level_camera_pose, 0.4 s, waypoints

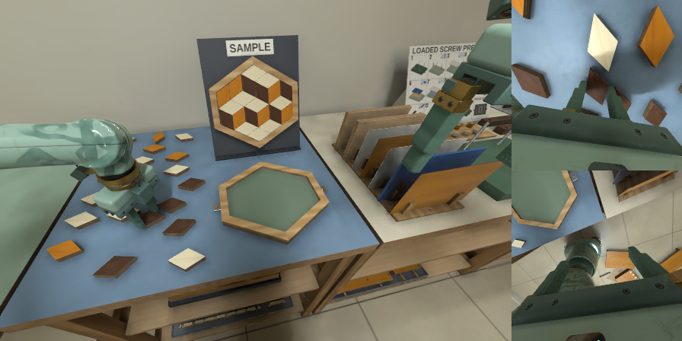R 239 141 174, 0 100 0, 100 0 7, 110. L -262 399 271, -1 100 -1, 33 1 94, 37. Base. Camera 421, 0 68 73, 100 0 0
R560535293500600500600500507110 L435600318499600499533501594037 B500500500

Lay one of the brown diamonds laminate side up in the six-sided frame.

L436595318499600499533501594027
